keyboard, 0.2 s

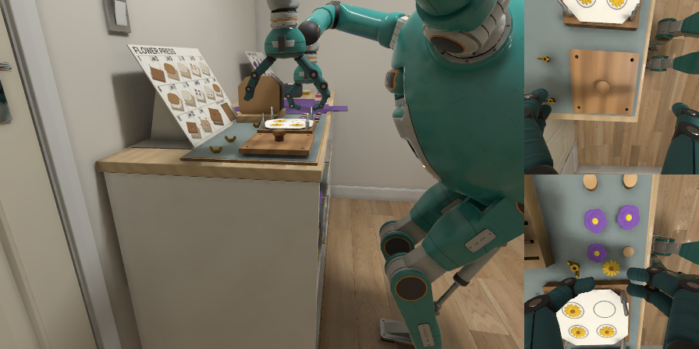R 143 162 1060, 0 100 0, 98 0 -22, 39, tips 0 -29 129, 12 27 130, -12 27 130. L 53 83 753, 3 100 8, 97 -1 -22, 126, tips 0 91 135, 12 -90 136, -12 -90 136. Base. Camera 1016, -1 34 94, 100 4 0

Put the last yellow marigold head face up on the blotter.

R> f2
